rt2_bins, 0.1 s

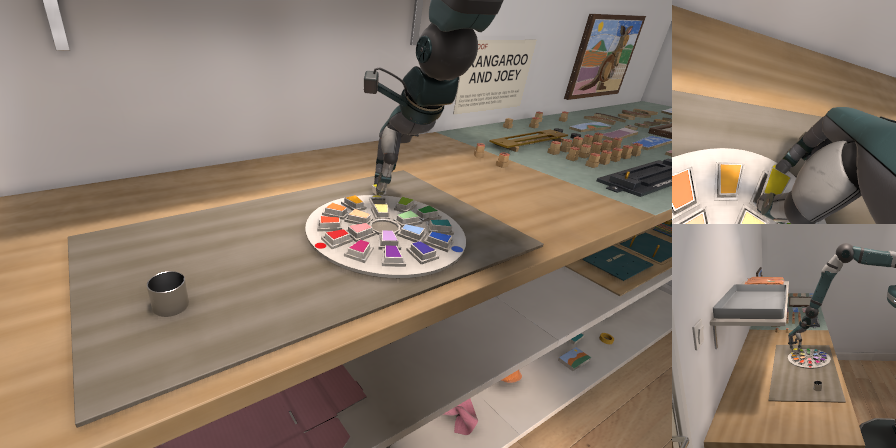R 638 -47 51, -7 29 -95, 85 -49 -22, 15, tips 15 26 125, 15 66 125, 7 44 67. Base. Camera 134 352 318, 74 -46 -48, -51 -86 4

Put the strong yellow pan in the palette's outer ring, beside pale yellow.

0 129 128 125 128 128 128 253 128 128 128 128 128 128 128 128 128 128 128 128
